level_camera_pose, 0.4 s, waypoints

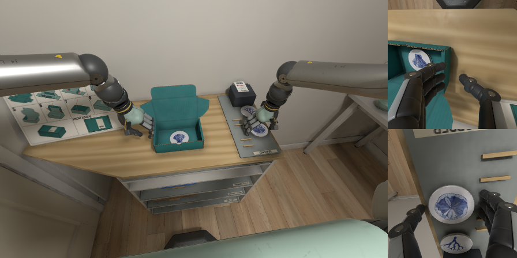R 319 582 488, -1 100 5, -99 0 -11, 109, tips 0 -64 144, 23 62 147, 0 63 147, -23 62 146. L -207 506 404, 21 98 6, -97 21 -11, 26, tips 0 23 145, 23 -21 147, 0 -21 147, -23 -21 147. Base. Head -8 50. Camera 609, 0 77 64, 100 0 0
R580646372499600505401500489109t500500500i500500500m500500500r500500500 L448627351521598506403521489026t500500500i500500500m500500500r500500500 B500500500 E500500

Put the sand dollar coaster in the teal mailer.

R580646372499600505401500489095t500509500i500492499m500492499r500490500 Lm500500501
